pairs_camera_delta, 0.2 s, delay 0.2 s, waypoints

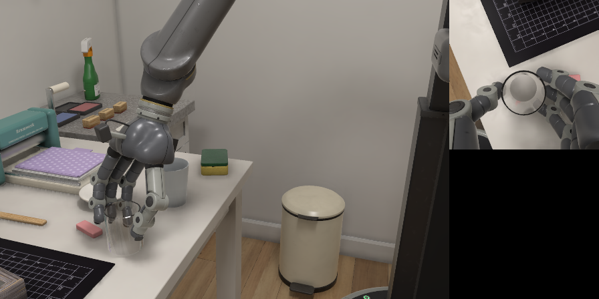R -172 116 764, -29 96 7, -71 -26 66, 60, tips 0 -43 176, 30 27 179, 0 41 178, -30 29 178. Camera 448, 0 -93 -37

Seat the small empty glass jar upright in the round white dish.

position x=-1 y=-11 z=-1 rotation rx=+0.1 ry=+0.1 rz=+0.3 grip=-18 thumb thumb_x=+0 thumb_y=+11 thumb_z=-2 index index_x=+0 index_y=-6 index_z=-1 middle middle_x=+0 middle_y=-6 middle_z=-1 ring ring_x=+0 ring_y=-6 ring_z=-1
